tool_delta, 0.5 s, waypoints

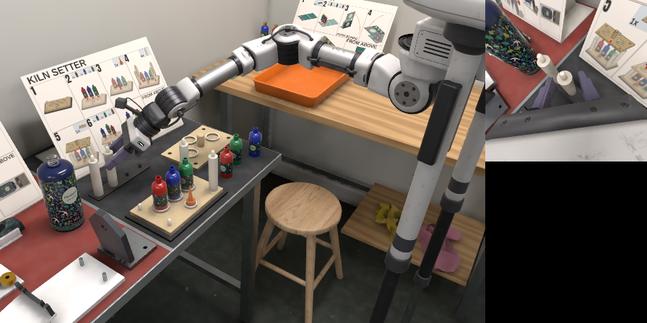R -329 674 980, -73 64 -22, -29 0 96, 46. Camera 1564, 1 57 82, 100 -3 0

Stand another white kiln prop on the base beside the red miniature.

R503500497500500500454
